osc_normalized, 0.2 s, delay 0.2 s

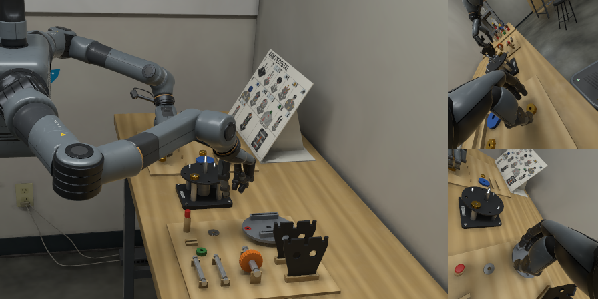R 565 -234 995, 0 0 -100, 75 66 0, 30, tips 17 24 124, 26 69 125, 6 70 125, -13 40 67. L 458 228 906, 0 -4 -100, -10 99 -4, 38, tips 17 -19 123, 26 -74 125, 6 -74 124, -13 -40 66. Base. Camera 171 -1664 1723, 23 89 -39, 97 -22 6

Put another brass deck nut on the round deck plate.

[0.000, 0.000, 0.000, 0.000, 0.000, 0.000, 0.38, 0.000, 0.000, 0.000, 0.000, 0.000, 0.000, 0.000, 0.000, 0.000, 0.000, 0.000, 0.000, -0.007, 0.010, -0.034, 0.000, 0.000, 0.000, 0.31, 0.001, -0.028, 0.000, -0.006, 0.035, -0.007, 0.000, 0.025, 0.000, 0.000, 0.000, 0.000, 0.000, 0.000, 0.000]
